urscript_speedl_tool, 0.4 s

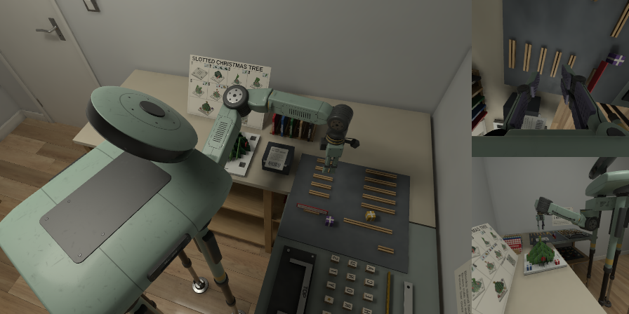R 275 959 721, -1 100 0, -12 0 -99, 38. Base. Camera 1097, -7 77 63, 100 9 0

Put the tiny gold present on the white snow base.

speedl(in_tool([0.172, 0.152, 0.059, 0.00, 0.01, -0.08]), a=5)
rq_move(173)
set_base([0.000, 0.000, 0.000])
